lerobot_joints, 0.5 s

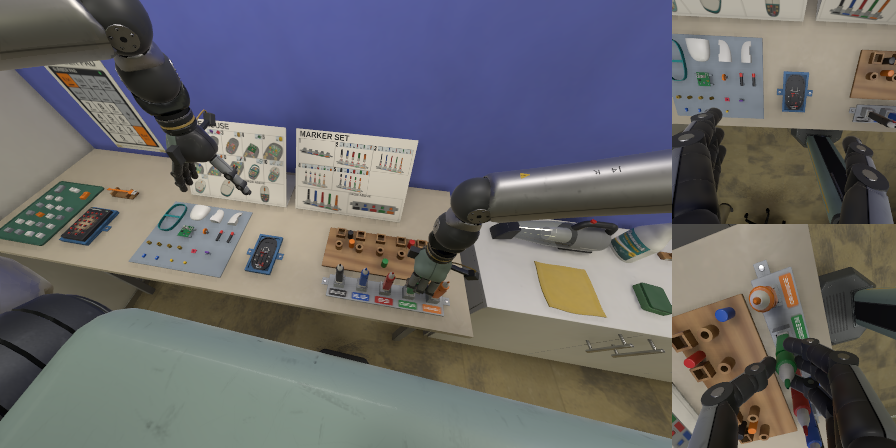R joints 107 32 -127 124 -59 -1 8, 401 -156 123, -3 0 -100, -98 19 3, 17, tips 0 -16 145, 23 8 145, 0 19 147, -23 9 145. L joints 147 60 -138 116 -83 24 -134, 447 378 329, 0 0 -100, 0 -100 0, 126, tips 0 76 145, 23 -74 147, 0 -74 147, -23 -74 147. Torso joints 811. Base. Camera 126 17 708, 57 12 -81, 21 -98 0
{"right_j1.pos": 107.2, "right_j2.pos": 31.6, "right_j3.pos": -126.7, "right_j4.pos": 124.4, "right_j5.pos": -59.4, "right_j6.pos": -1.2, "right_j7.pos": 8.5, "right_grip.pos": 14, "right_thumb_x.pos": 0.0, "right_thumb_y.pos": -16.4, "right_thumb_z.pos": 144.5, "right_index_x.pos": 23.0, "right_index_y.pos": 8.5, "right_index_z.pos": 144.8, "right_middle_x.pos": 0.0, "right_middle_y.pos": 18.5, "right_middle_z.pos": 146.9, "right_ring_x.pos": -23.0, "right_ring_y.pos": 9.1, "right_ring_z.pos": 144.6, "left_j1.pos": 146.7, "left_j2.pos": 59.8, "left_j3.pos": -138.0, "left_j4.pos": 116.0, "left_j5.pos": -82.6, "left_j6.pos": 23.9, "left_j7.pos": -133.6, "left_grip.pos": 100, "left_thumb_x.pos": 0.0, "left_thumb_y.pos": 75.7, "left_thumb_z.pos": 144.9, "left_index_x.pos": 23.0, "left_index_y.pos": -74.0, "left_index_z.pos": 146.6, "left_middle_x.pos": 0.0, "left_middle_y.pos": -74.0, "left_middle_z.pos": 146.6, "left_ring_x.pos": -23.0, "left_ring_y.pos": -74.0, "left_ring_z.pos": 146.6, "t1.pos": 810.9, "forward.pos": 0.0, "left.pos": 0.0, "turn_left.pos": 0.0}

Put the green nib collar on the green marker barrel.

{"right_j1.pos": 103.8, "right_j2.pos": 33.7, "right_j3.pos": -122.3, "right_j4.pos": 125.4, "right_j5.pos": -63.7, "right_j6.pos": -4.4, "right_j7.pos": 62.9, "right_grip.pos": 2, "right_thumb_x.pos": 0.0, "right_thumb_y.pos": -7.9, "right_thumb_z.pos": 141.5, "right_index_x.pos": 23.0, "right_index_y.pos": 8.7, "right_index_z.pos": 144.9, "right_middle_x.pos": 0.0, "right_middle_y.pos": 4.1, "right_middle_z.pos": 142.0, "right_ring_x.pos": -23.0, "right_ring_y.pos": 8.6, "right_ring_z.pos": 144.7, "left_j1.pos": 146.7, "left_j2.pos": 59.7, "left_j3.pos": -138.0, "left_j4.pos": 116.0, "left_j5.pos": -82.6, "left_j6.pos": 23.9, "left_j7.pos": -133.6, "left_grip.pos": 100, "left_thumb_x.pos": 0.0, "left_thumb_y.pos": 75.7, "left_thumb_z.pos": 144.9, "left_index_x.pos": 23.0, "left_index_y.pos": -74.0, "left_index_z.pos": 146.6, "left_middle_x.pos": 0.0, "left_middle_y.pos": -74.0, "left_middle_z.pos": 146.6, "left_ring_x.pos": -23.0, "left_ring_y.pos": -74.0, "left_ring_z.pos": 146.6, "t1.pos": 811.0, "forward.pos": 0.1, "left.pos": 0.2, "turn_left.pos": 0.0}
